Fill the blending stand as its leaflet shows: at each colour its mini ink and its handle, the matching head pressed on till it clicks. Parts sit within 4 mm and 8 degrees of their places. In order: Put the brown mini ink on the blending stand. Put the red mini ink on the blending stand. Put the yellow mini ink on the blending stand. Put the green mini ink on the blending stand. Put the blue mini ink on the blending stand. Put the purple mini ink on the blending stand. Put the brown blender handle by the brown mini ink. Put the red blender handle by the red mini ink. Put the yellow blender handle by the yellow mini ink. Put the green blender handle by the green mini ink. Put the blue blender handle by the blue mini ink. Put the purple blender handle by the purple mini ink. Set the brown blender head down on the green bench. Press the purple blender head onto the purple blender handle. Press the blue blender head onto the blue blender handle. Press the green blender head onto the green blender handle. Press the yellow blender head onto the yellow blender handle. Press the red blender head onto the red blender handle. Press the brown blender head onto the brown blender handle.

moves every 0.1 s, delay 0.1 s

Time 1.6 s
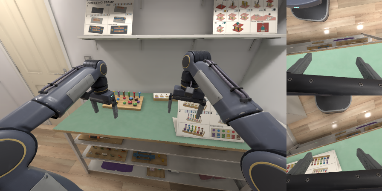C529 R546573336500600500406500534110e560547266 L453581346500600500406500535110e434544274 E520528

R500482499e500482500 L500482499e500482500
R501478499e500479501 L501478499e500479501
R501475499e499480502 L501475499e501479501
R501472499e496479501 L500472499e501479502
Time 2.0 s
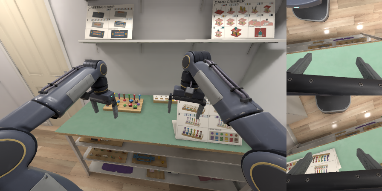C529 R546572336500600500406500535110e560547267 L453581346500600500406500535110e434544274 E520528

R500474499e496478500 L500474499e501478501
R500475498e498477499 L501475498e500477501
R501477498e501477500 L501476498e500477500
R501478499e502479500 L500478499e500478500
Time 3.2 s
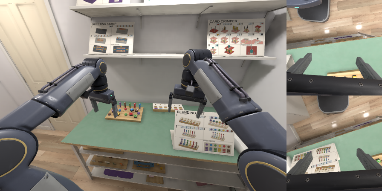C529 R546571336500600500406500534110e559547267 L453580347500600500406500534110e434544274 E520528

R501477499e501478500 L501477498e500478500
R501476499e500478500 L501476499e500478501
R500475498e499477500 L500475499e501477501
R500476498e500477500 L500476498e500477500
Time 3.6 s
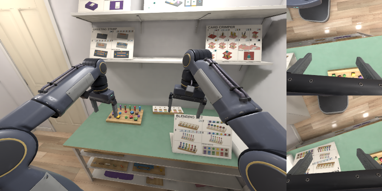C529 R546571336500600500406500535110e559547267 L453580347500600500406500535110e434544274 E520528

R501475499e500477500 L500476498e500477500
R501477499e501478501 L501477499e500478500
R500476499e501478500 L501476499e501478501
R501478498e502478501 L501477498e500478500
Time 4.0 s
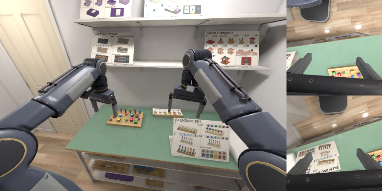C529 R546571336500600500406500535110e559547267 L453580347500600500406500534110e434544274 E520528

R501480498e504478500 L501480498e500478499
R500485498e504480499 L501485498e500480499
R500489499e502486499 L500490499e500486499
Re500493500 L500493499
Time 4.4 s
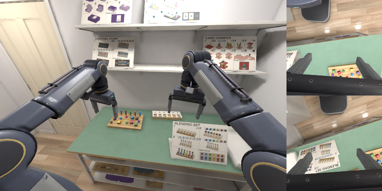C529 R546573336500600500406500534110e560547266 L453582347500600500406500534110e434544274 E520528

R501497498
hold
hold
hold
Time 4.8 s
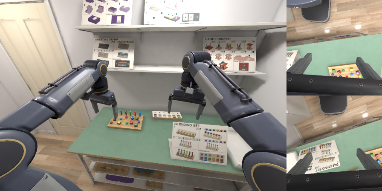C529 R546573336500600500406500535110e560547266 L453581347500600500406500535110e434544274 E520528

R505502496500502500500 L502502496
R512506492500505500500 L503505494
R522511486501508500500 L506510492
R529515482501511500500 L509514490
R536520478500515500500 L511518487
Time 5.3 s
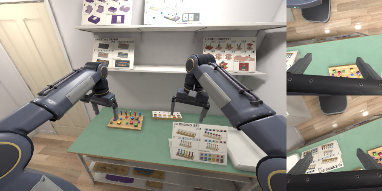C529 R553577332500600500409500542110e566544258 L455585345500600500406500534110e433544271 E520528

R538522477500516500500 L511520486
R540522476500517499500 L511521486
R540522475500516499500 L511521486
R540523475501516499500 L511521486
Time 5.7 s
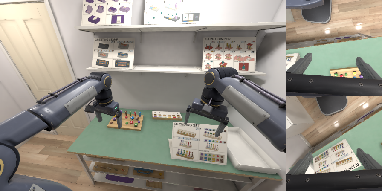C529 R569586323501600500422501563110e574542245 L459594340500600500406500534110e431545266 E520528

R539522476501516500500 L511520487
R540522476500517500500 L510521487
R540522476500517499500 L510521487
R540523476500516499500 L511521486
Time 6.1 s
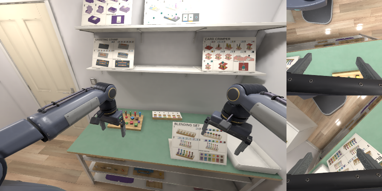C529 R586597314501600500440500580110e579542234 L463604334500600500406500534110e429545264 E520528

R539522476500516499500 L511521486
R540522476500517499500 L510521486
R538522476501516499500 L510521486
R538522476501516499500 L510521486
